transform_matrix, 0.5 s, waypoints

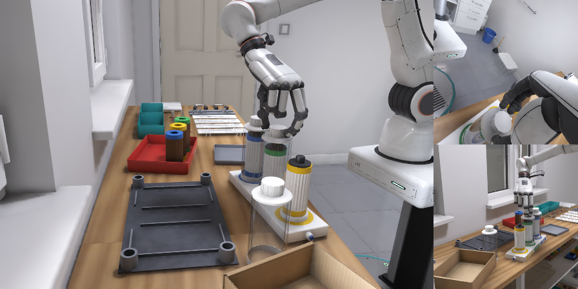R 530 2 228, 0 0 -100, -37 93 0, 57, tips 21 28 177, 34 105 178, 9 105 178, -14 57 94, -30 56 85. Base. Camera 1004 760 484, -35 -87 -33, -93 37 3
matrix: -0.928 -0.373 -0.004 0.530 -0.373 0.928 -0.001 0.002 0.004 0.000 -1.000 0.228; gripper: 0.057; thumb: 0.021 0.028 0.177; index: 0.034 0.105 0.178; middle: 0.009 0.105 0.178; ring: -0.014 0.057 0.094; little: -0.030 0.056 0.085
base: 0.000 0.000 0.000

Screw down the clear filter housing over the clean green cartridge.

matrix: -0.928 -0.372 -0.007 0.529 -0.372 0.928 0.000 0.002 0.007 0.002 -1.000 0.228; gripper: 0.033; thumb: 0.021 0.040 0.177; index: 0.034 0.092 0.178; middle: 0.009 0.092 0.178; ring: -0.014 0.057 0.093; little: -0.030 0.056 0.084
